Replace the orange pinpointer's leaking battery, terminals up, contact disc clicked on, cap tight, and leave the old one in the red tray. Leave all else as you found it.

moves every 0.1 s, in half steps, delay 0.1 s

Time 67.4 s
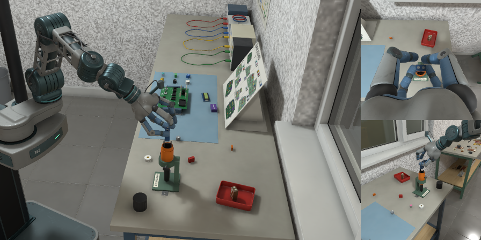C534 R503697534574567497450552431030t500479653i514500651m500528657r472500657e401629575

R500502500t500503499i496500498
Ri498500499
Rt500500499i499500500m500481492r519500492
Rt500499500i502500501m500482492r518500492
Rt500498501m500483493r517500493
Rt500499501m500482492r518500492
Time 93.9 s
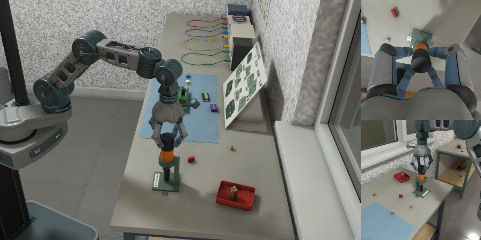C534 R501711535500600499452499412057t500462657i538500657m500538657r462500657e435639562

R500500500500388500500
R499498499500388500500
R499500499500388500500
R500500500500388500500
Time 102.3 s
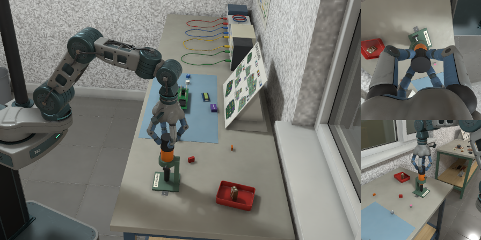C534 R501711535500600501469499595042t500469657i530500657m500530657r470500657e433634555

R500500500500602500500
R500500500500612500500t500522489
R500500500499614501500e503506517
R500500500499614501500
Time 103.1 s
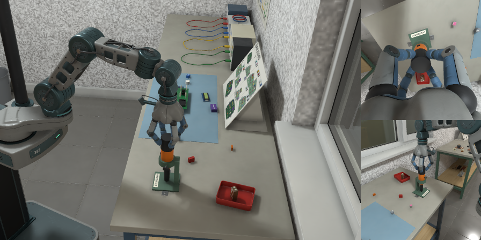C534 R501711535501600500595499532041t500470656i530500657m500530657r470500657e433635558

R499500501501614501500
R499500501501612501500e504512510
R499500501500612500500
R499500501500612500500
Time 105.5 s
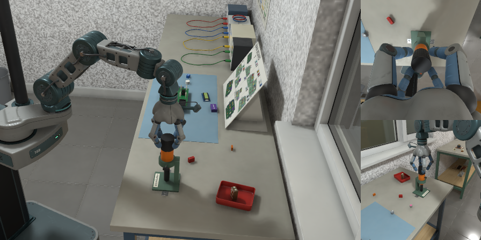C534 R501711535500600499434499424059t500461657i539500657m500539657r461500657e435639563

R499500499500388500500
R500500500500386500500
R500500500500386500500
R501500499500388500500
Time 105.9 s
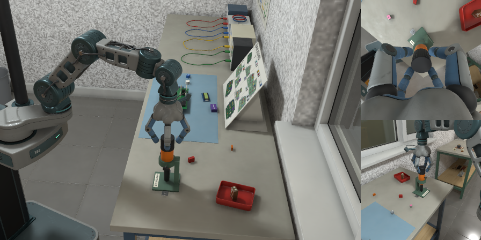C534 R501711535501600499522499403059t500461657i539500657m500539657r461500657e434638562

R500500500501388501500
R499500499501388501500
R499500499500388500500e499496499
R500500500500388500500
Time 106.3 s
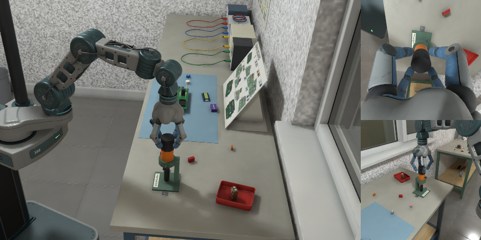C534 R501711535500600500587500451059t500461657i539500657m500539657r461500657e434636560

R500500503500388500500
R500500500500386500500
R499500499500386500500
R500498500499388499500
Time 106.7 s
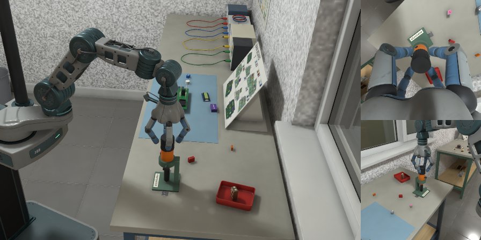C534 R501711535500600500595500532059t500461657i539500657m500539657r461500657e434635559

R500500500500388500500
R500500500500388500500
R500500500500388500500e500500497
R500498500500388500500
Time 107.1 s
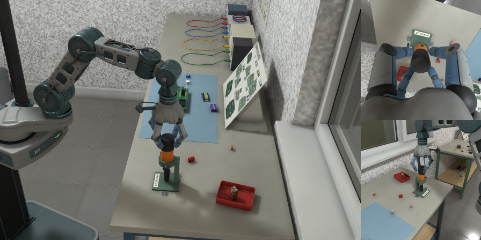C534 R501711535500600501550499587059t500461657i539500657m500539657r461500657e433634557

R500498500500388500500
R500500497500404500500t500510500i489500500m500489500r510500500
R499500499499434499500t500505499i492500498m500491498r508500498
R499500501499462499500t500502500i497500500m500497500r503500500
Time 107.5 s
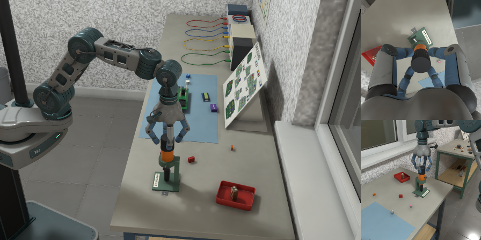C534 R501711535500600501478499597049t500466657i534500657m500534657r466500657e433634555

Ri499500500
Rt500509498i487500496m500487496r513500496
R500500500t500519493i473500488m500473488r528500488
Rt500524489i465500481m500465481r536500481
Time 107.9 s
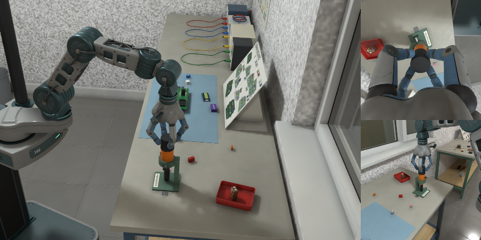C534 R501711535500600500467500594043t500468657i531500657m500531657r468500657e433633555

R500500500500524500500
R500500500500568500500
R500498500500600500500
R500500500500608500500
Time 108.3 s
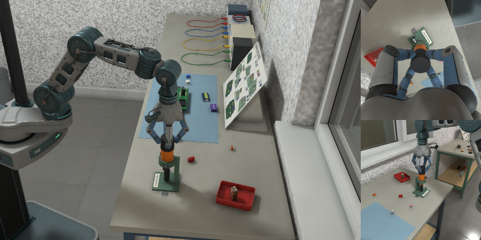C534 R501711535500600500499500600042t500469656i530500656m500530656r469500657e433633556

R500500500500610500500
R500500500500610500500
R500500500501610501500e504510513
R500498500501610501500
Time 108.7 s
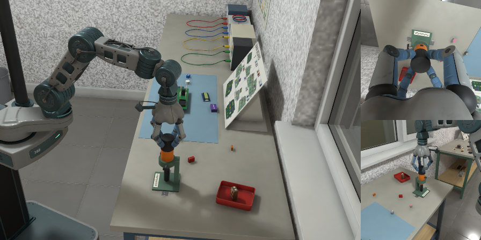C534 R501711535500600500578499562042t500469656i530500656m500530656r469500657e434635558

R500498500500610500500
R499500499500610500500
R499500499500610500500
R499500499500610500500
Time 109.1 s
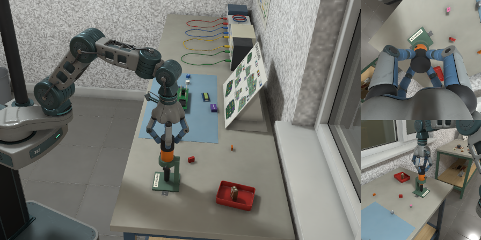C534 R501711535501600500600499496042t500469656i530500656m500530656r469500657e434636560

R497498500500610500500
R497498500500610500500
R497500500500610500500
R497500500501610499500e503512509
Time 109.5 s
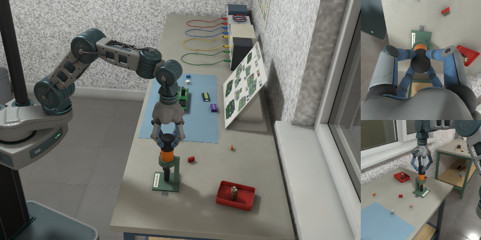C534 R501712535500600499558499418042t500469656i530500656m500530656r469500657e434637561

R497498500501610499500
R499498501500610500500
R499500501501610501500
R499500501500610500500
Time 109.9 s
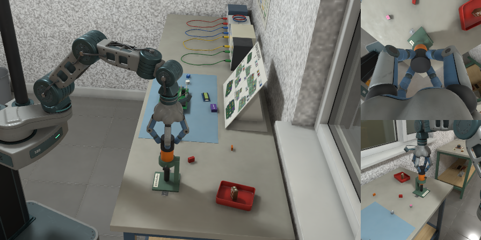C534 R501712535500600500480500402042t500469656i530500656m500530656r469500657e435639562

R499498501500610500500
R499498501500610500500
R499500501500598500500
R499498501499578499500
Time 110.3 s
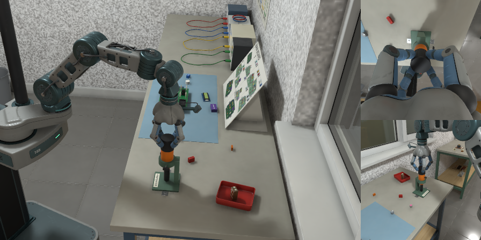C534 R501712535499600500417499444042t500469656i530500656m500530656r469500657e435640563

R499498501499550499500
R499500501500526500500
hold
hold
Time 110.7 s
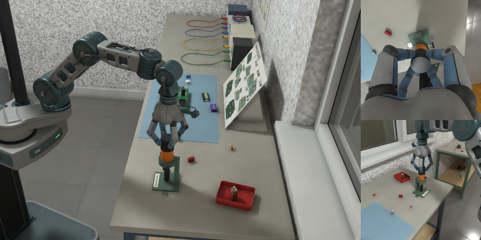C534 R501712535499600500408499461042t500469656i530500657m500530656r469500657e435640563

Rt500517493i473500487m500474487r527500487
Rt500506498i490500497m500491497r510500497
Rt500499500i501500500m500501500r499500500
Rt500497500i503500500m500503500r497500500
R500500500t500496500i503500500m500504500r495500500
hold
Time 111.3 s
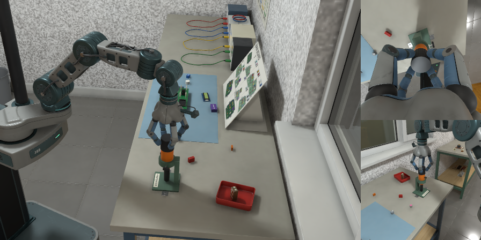C534 R501712535499600500407499464048t500466656i534500657m500533657r467500657e435640563

Rt500499500
Rt500499500i503500500m500503500r498500500
R500496500t500497501i504500500m500504500r497500500
R500478500i504500500
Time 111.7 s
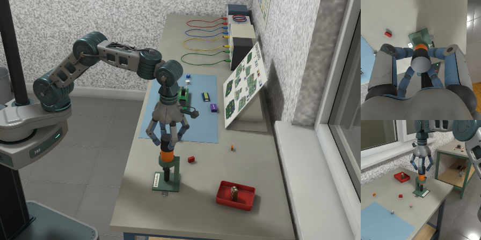C534 R501712535499600500406499465054t500464656i536500657m500536657r463500657e435640563

R500456500500500497500t500496501i504500500m500504500r496500500
R496444501499500490500t500497500i503500500
R493444501497500483500t500496500i504500500m500504500r496500500
R489452503495500474500e440468527
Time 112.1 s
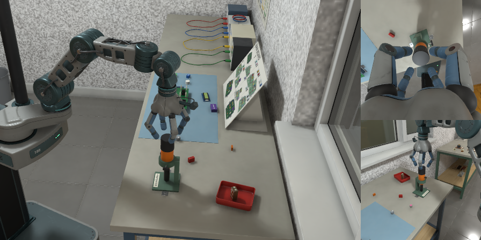C534 R501702535504600499407504465062t500459657i541500657m500541657r459500657e433638563

R487462501493500467500t500497500i504500500m500504500r497500500e429466536
R484468504494500465500
R486472503494500465500t500497500i503500500m500503500r497500500
R487474501494500465500
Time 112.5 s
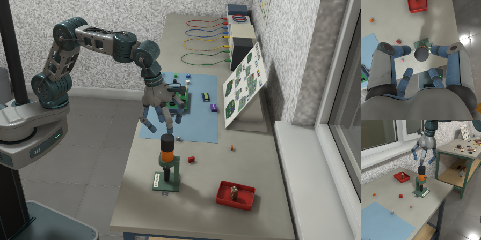C534 R499694535528596494410524464070t500456657i545500657m500545657r456500657e419630570

R486474503492500463500t500497500i503500500m500503500r497500500
R486474503492500463500
R486476503494500465500t500497500i503500500m500503500r497500500
R487478501495500466500
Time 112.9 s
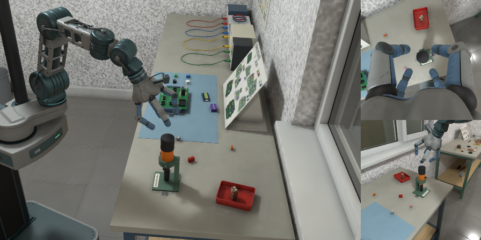C534 R497689536552585490419545462076t500453657i547500657m500547657r453500657e404625578

R487480501495500469500r498500500
R490484501495500477500
R496490501497500486500
hold
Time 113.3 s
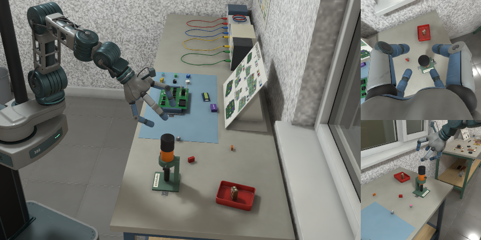C534 R495684536569571487430560460079t500451657i549500657m500549657r451500657e393623584

hold
hold
hold
hold
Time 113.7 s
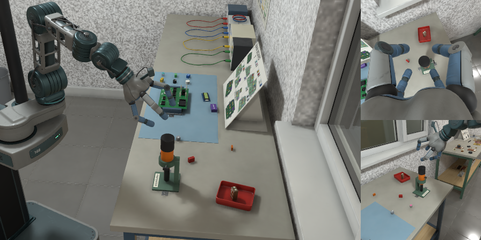C534 R495684536569571487431560460079t500451657i549500657m500549657r451500657e393623585

hold
hold
hold
hold
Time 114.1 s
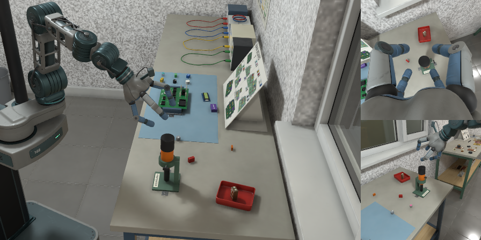C534 R495684536569571487431560460079t500451657i549500657m500549657r451500657e393623584

done
